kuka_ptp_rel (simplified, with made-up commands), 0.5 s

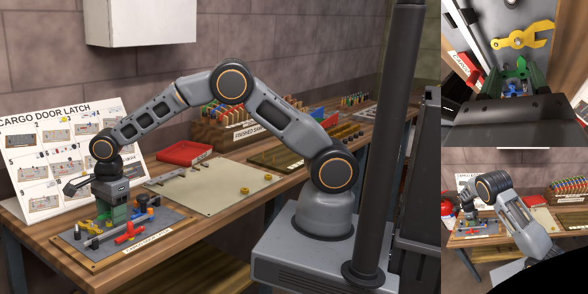R joints -24 45 80 0 55 -51, 555 220 49, 0 0 -100, 97 -26 0, 51. Torso joints 510. Base. Camera -83 941 562, 40 -86 -33, -90 -43 3

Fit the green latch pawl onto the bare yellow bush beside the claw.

PTP_REL {A1 0.08, A2 1.59, A3 0.43, A4 0.00, A5 -2.03, A6 -0.08}
GRIP(40.8)
